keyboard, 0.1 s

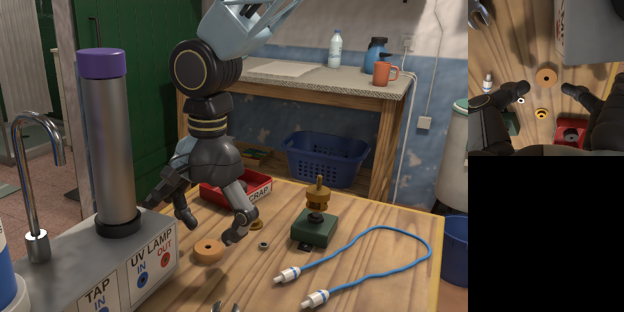R -37 380 590, 1 100 -1, -81 1 58, 57, tips 0 -41 165, 30 125 157, 0 39 167, -30 124 157. Camera 429, 1 38 93, 100 -2 0

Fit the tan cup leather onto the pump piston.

> f3 s1 e1 x1
